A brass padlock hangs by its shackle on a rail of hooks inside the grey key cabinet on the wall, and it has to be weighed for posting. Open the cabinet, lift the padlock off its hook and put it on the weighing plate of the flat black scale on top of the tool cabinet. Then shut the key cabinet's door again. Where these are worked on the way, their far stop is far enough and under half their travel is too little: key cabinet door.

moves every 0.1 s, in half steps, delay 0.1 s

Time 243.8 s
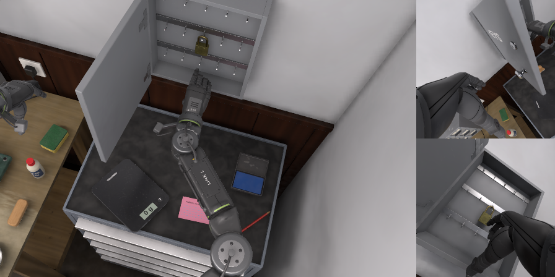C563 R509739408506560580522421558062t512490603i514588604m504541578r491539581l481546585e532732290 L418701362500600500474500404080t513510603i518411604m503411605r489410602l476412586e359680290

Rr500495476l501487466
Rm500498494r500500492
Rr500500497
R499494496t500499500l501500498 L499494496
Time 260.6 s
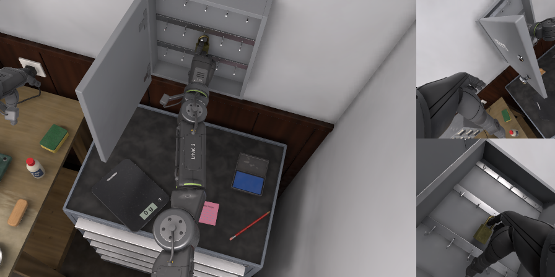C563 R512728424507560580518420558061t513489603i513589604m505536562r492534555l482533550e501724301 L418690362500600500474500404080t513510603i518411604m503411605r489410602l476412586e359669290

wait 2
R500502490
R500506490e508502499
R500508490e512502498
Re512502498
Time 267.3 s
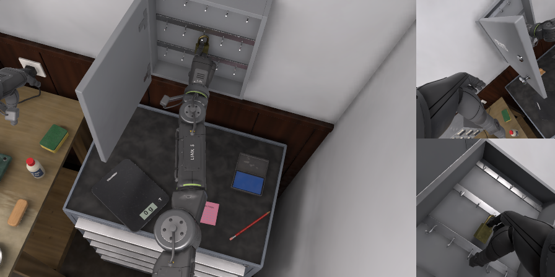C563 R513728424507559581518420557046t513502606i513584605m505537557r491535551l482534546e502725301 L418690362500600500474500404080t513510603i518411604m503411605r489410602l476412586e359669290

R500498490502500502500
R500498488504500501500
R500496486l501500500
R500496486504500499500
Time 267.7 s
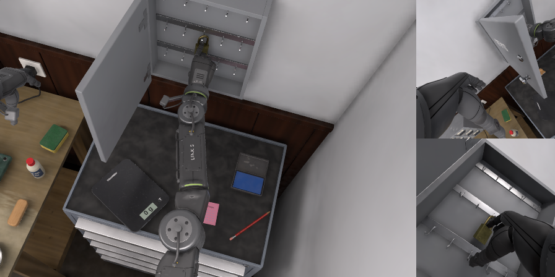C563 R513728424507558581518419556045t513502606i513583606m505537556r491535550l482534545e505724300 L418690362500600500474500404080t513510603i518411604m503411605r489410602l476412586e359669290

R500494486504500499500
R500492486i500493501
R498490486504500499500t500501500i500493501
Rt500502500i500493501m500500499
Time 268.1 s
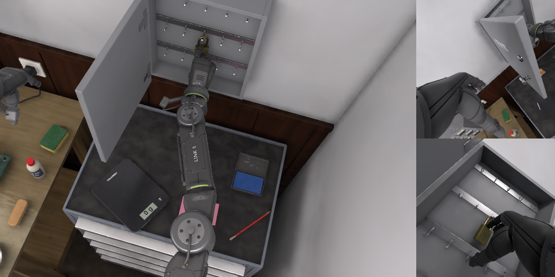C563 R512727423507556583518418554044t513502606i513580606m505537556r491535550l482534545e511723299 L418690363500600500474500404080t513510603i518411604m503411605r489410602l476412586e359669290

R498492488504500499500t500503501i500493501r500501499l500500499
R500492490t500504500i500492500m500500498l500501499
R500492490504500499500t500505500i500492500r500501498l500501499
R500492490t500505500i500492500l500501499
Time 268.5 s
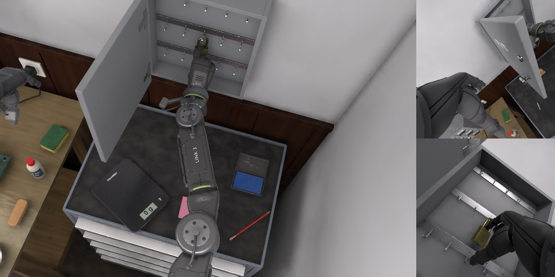C563 R512726422508554584517417552038t513506607i513575607m505537555r491535549l482534545e514723298 L418690362500600500474500404080t513510603i518411604m503411605r489410602l476412586e359669290

Rt500504499i500492500m500500499
Rt500499499i500497500
Rt500501499i500498499
Rt500490499i500507499m500499508r500498507l501498506
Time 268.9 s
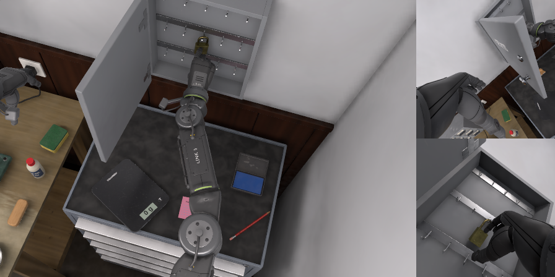C563 R512726422508553584517416552031t513510606i513568607m505537554r491536548l482535544e515723298 L418690362500600500474500404080t513510603i518411604m503411605r489410602l476412586e359669290

Rt500497499i500503499
Rt500498499i500499499m500500507
Rt500506499i500498499
Rt500503500i500497500r500500501
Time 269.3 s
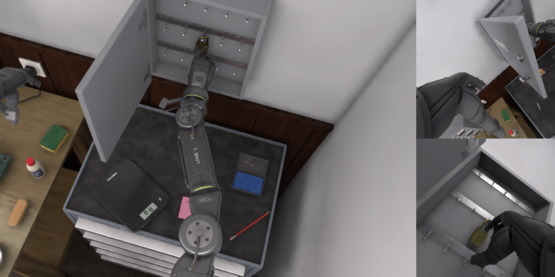C563 R512725422508553584517416552034t513506605i513570605m505536562r491534555l482533550e515723298 L418690362500600500474500404080t513510603i518411604m503411605r489410602l476412586e359669290

Rt500501500i500499500
Rt500505500i500492500
Rt500501500i500499500
Rt500503500i500497500
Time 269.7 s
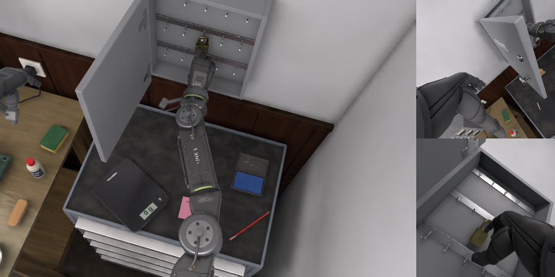C563 R512725422508553584517416552030t513509605i513567605m505537562r492534555l482533550e515723298 L418690362500600500474500404080t513510603i518411604m503411605r489410602l476412586e359669290

Rt499500500i500503500
hold
hold
hold
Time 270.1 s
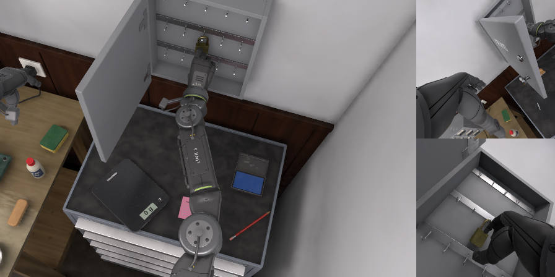C563 R512725422508553584517416552028t512511605i513566605m505537562r492534555l482533550e515723298 L418690362500600500474500404080t513510603i518411604m503411605r489410602l476412586e359669290

Rt501500500
hold
hold
hold
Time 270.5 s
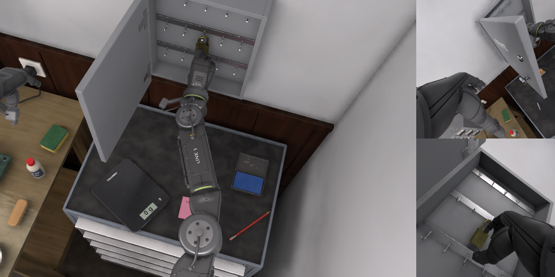C563 R512725422508553584517416552028t513511605i513567605m505537562r492534555l482533550e515723298 L418690362500600500474500404080t513510603i518411604m503411605r489410602l476412586e359669290

hold
hold
R503496493t500499500i500502500
R505494493496498503500t500493500i500507500
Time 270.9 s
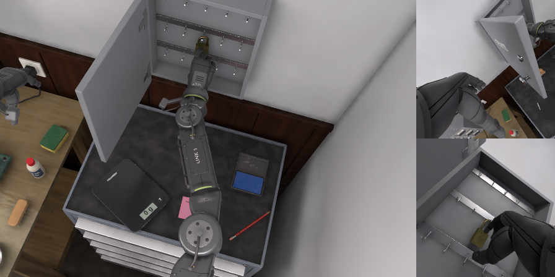C563 R512725422508553584517416552028t513511605i513567605m505537562r492534555l482533550e515723298 L418690362500600500474500404080t513510603i518411604m503411605r489410602l476412586e359669290

R507494491t500487500i500513500
R504494487494500501500t500483500i500516500
R502496488494500501500t500484498i500515498
R502498488494500501500
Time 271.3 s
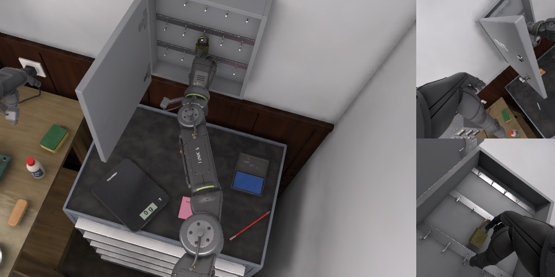C563 R513725421507555583518417553051t513496605i513583605m505537562r492534555l482533550e516721297 L418690363500600500474500404080t513510603i518411604m503411605r489410602l476412586e359669290

R502500490494500501500
R501500492494500501500
R499502494
R499502494496500501500
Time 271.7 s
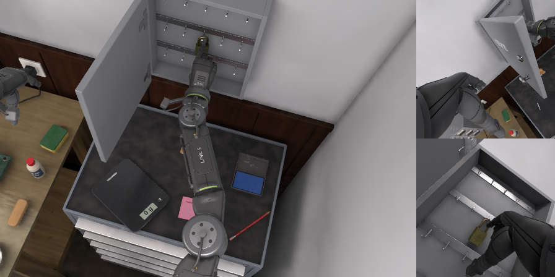C563 R513725421507558581518419556059t513490603i513585605m505537562r492534555l482533550e517720297 L418690362500600500474500404080t513510603i518411604m503411605r489410602l476412586e359669290

R499504496
R499504496
R500506498
R502506500
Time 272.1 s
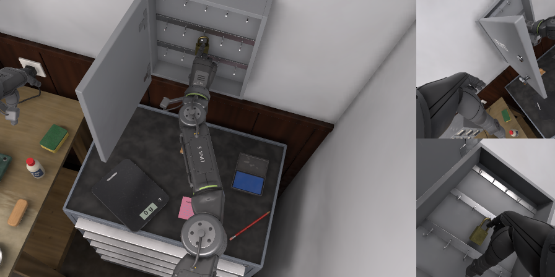C563 R513726421507559580518420557059t513490603i513585605m505537562r492534555l482533550e516720297 L418690362500600500474500404080t513510603i518411604m503411605r489410602l476412586e359669290

R502506502
R501506504
R499506504
R499506504
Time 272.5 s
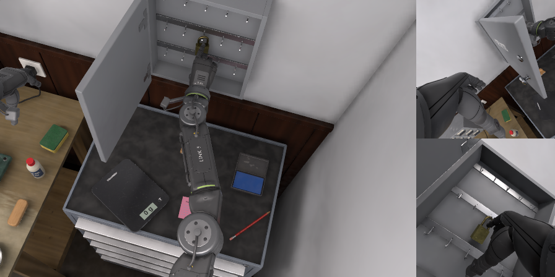C563 R513727422507559580518420557059t513489603i513585605m505537562r492534555l482533550e512721298 L418690362500600500474500404080t513510603i518411604m503411605r489410602l476412586e359669290

R501504504
R500502502
R500498498
hold
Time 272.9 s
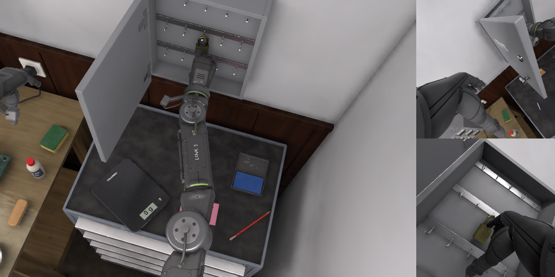C563 R513728424507559580518420557059t513489603i513586605m505537562r492534555l482533550e507723300 L418690362500600500474500404080t513510603i518411604m503411605r489410602l476412586e359669290

hold
hold
hold
hold
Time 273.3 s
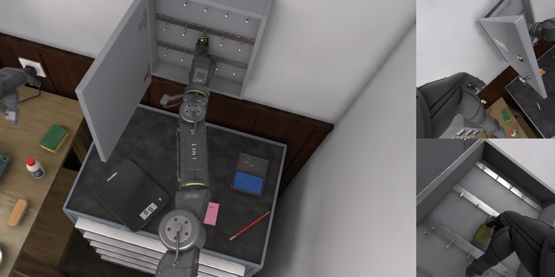C563 R513728424507559580518420557059t513489603i513586605m505537562r492534555l482533550e505723300 L418690363500600500474500404080t513510603i518411604m503411605r489410602l476412586e359669290

hold
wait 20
R501502492
R501506492
R501510492
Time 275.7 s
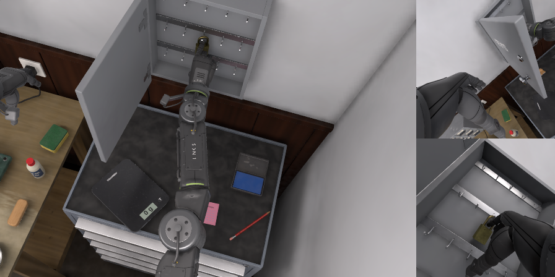C563 R513728424507559580518420557060t513489603i513587604m505537562r492534555l482533550e504724300 L418690362500600500474500404080t513510603i518411604m503411605r489410602l476412586e359669290

R499510492
hold
hold
Ri500501500
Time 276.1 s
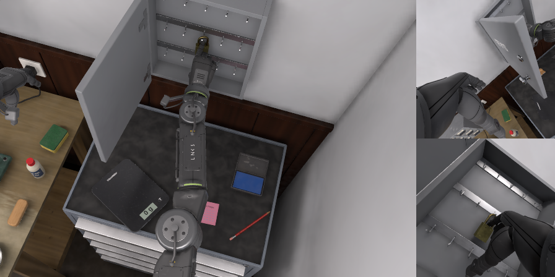C563 R513729424507559580518420557061t513489603i513589604m505537562r492534555l482533550e503725301 L418690362500600500474500404080t513510603i518411604m503411605r489410602l476412586e359669290

Rt500507501i500499500
Rt500514503i500491503r500500499
Rm500500499l500500499
Rt500511501i500488503m500500498r500500498l500500498
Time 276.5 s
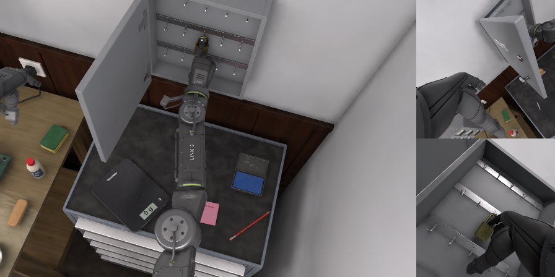C563 R513729424507559580518420557055t513495604i513589604m505537562r492534555l482533550e502725301 L418690362500600500474500404080t513510603i518411604m503411605r489410602l476412586e359669290

hold
Rm500500498
Rr500501499
Rt500491499i500497500m500500502r500500502l500500501
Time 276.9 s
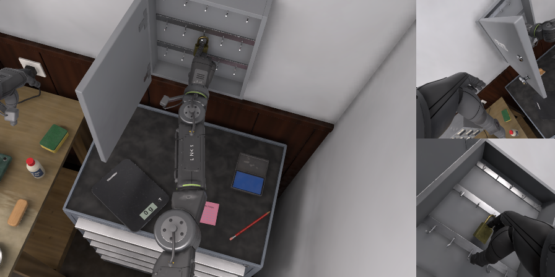C563 R513729424507559581518420557042t513506605i513584605m505537560r492534553l482533548e502725301 L418690362500600500474500404080t513510603i518411604m503411605r489410602l476412586e359669290

Ri500496499r500500502
hold
Ri500493499m500500501r500500501l500500501
hold
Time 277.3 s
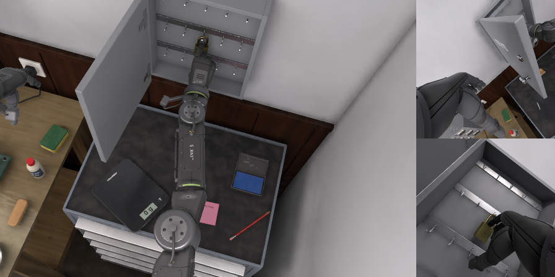C563 R513729424507559581518420557051t513498605i513586604m505537562r492534555l482533549e502725301 L418690362500600500474500404080t513510603i518411604m503411605r489410602l476412586e359669290

Ri500492501
Rt500502500i500489501
Ri500488502
R502502490i500486502
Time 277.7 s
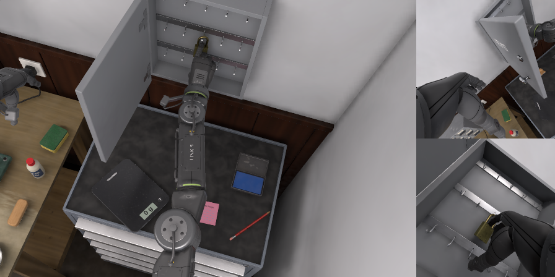C563 R513729424507559581518420557050t513498604i513585603m505537562r492534555l482533550e502725301 L418690362500600500474500404080t513510603i518411604m503411605r489410602l476412586e359669290

Rt500503500i500490503
Ri500489502
R500502490i500489502
Rt500510501i501480502m500500499r500500499l501500499
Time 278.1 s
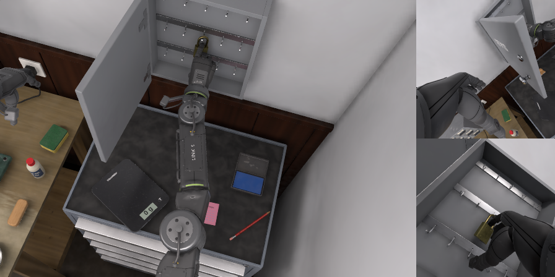C563 R513729424507559581518420557047t513501604i512584604m505537562r492534555l482533550e506724300 L418690362500600500474500404080t513510603i518411604m503411605r489410602l476412586e359669290

R499500490t501521499i502470500m500500497r500500497l501500498
R500498490t501529497i502462497
R498498488t502527495i503459495m500500497l500500498
R498502488t501516497i503463495m500500497r500500498l500500498
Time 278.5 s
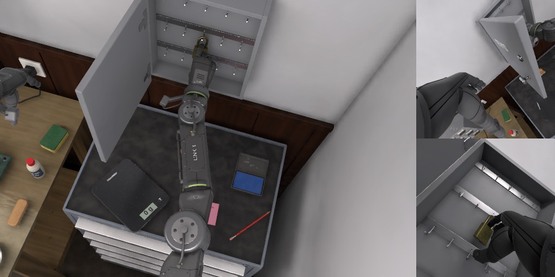C563 R512727423507558581518420556021t514524603i512577605m505537560r492534553l482533548e508723300 L418690362500600500474500404080t513510603i518411604m503411605r489410602l476412586e359669290

R498504488t498482502i500492501m500500503r500500502l500500501
R499504490t498476503i499489500l500500502
R498500488t498475502i499487500
R500496486t500497500i500495500r500500502l500500502
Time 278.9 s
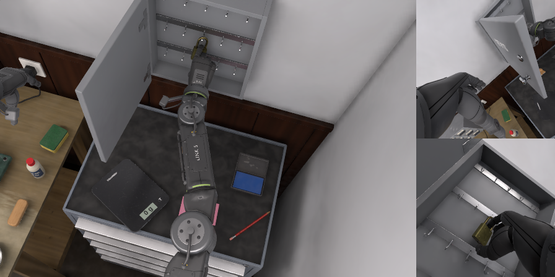C563 R512727423507559581518420557026t513518604i513578605m505536561r492533554l482533548e511722299 L418690363500600500474500404080t513510603i518411604m503411605r489410602l476412586e359669290

R498494486t501514499i501490501r500501500l500500501
R498492486t502529494i502478499m500500498r500501498l500500499
R500490488t503537487i503464494m500500497r500500497
R499492490t504531485i504460491r500500498l501500498
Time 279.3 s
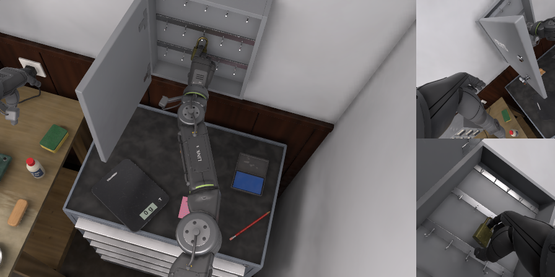C563 R512726422507559580518420557021t513523604i512576605m505537562r492534555l482533549e514721298 L418690363500600500474500404080t513510603i518411604m503411605r489410602l476412586e359669290

R499494490t502520491i503466493m500500497r500500498l501501498
Rt502516494i503472495r500500498
R499496492t501513496i502476497m500500497r500500498l500500498
Rt500509497i502482498r500500498l500500498
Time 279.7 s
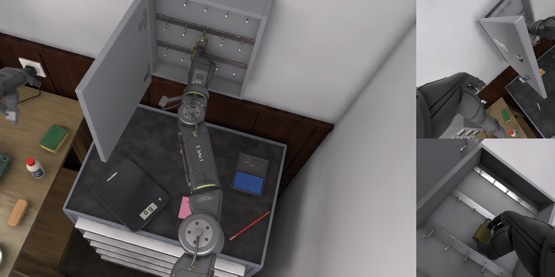C563 R512725421507559580518420557013t514529602i512572605m505537558r492534552l483534547e515720298 L418690362500600500474500404080t513510603i518411604m503411605r489410602l476412586e359669290

Rt500504499i501488500m500500497r500500498
Rt499501500i500492500r500500498l500500498
Rt499499500i500495500m500500498r500501498
Rt500501500m500501499l500501499
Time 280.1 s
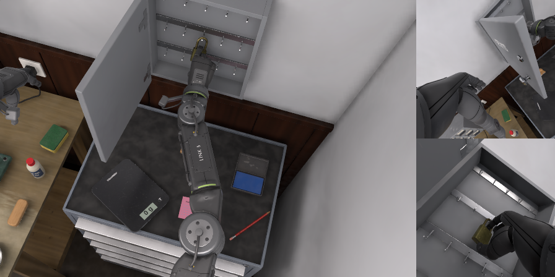C563 R512725421507559580518420557015t513527603i513573606m505537555r492534549l482534545e515720297 L418690363500600500474500404080t513510603i518411604m503411605r489410602l476412586e359669290

Rt500505499i501491500m500501499
R501502492t500506498i501490500r499501499l500501499
R500504490t500507498i501489499m500500499
R500506488t500506498
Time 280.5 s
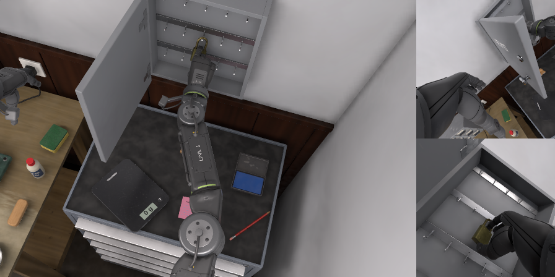C563 R512725421507559580518420557016t513528603i512573605m505538553r491535548l482535543e515720297 L418690363500600500474500404080t513510603i518411604m503411605r489410602l476412586e359669290

R500506488t500504499i501489500
R498506488502500500500t500501500i500495501
R499506490504498499500t500498501i500498501m500500501
R499506492510500499500t500496500i500498500
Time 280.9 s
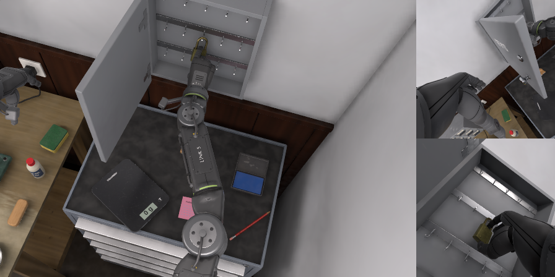C563 R512726420507559581518420557016t513529603i512578605m505538553r491536547l482535543e517720297 L418690363500600500474500404080t513510603i518411604m503411605r489410602l476412586e359669290

R501504494514500500500t500496500i500498500
R501504496518500499500t500496500i500498500
R502504498520500499500t500499501i500495501
R502502498518500497500i500494501
